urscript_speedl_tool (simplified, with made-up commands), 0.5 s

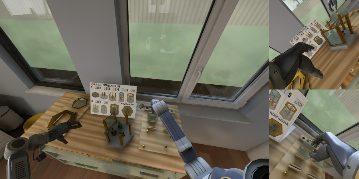R 138 612 472, 2 99 12, 12 -12 99, 24, tips 16 27 124, 24 66 126, 6 66 125, -10 40 66, -21 39 60. L -389 627 295, 19 94 28, -54 34 -77, 96, tips 15 12 123, 21 -106 124, 4 -106 125, -13 -107 122, -28 -104 102. Base. Camera 801, 0 65 76, 100 0 0

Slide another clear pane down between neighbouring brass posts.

right: speedl(in_tool([-0.025, 0.002, 0.039, 0.01, 0.00, 0.08]), a=5)
right: rq_move(191)
right: set_thumb([0.000, 0.000, 0.000])
right: set_index([0.000, 0.000, 0.000])
right: set_middle([0.000, 0.000, 0.000])
right: set_ring([0.000, 0.000, 0.000])
right: set_little([0.000, 0.000, 0.000])
left: speedl(in_tool([0.000, 0.000, 0.000, 0.00, 0.00, 0.00]), a=5)
left: rq_move(0)
left: set_thumb([0.000, 0.000, 0.000])
left: set_index([0.000, 0.000, 0.000])
left: set_middle([0.000, 0.000, 0.000])
left: set_ring([0.000, 0.000, 0.000])
left: set_little([0.000, 0.000, 0.000])
set_base([0.000, 0.000, 0.000])
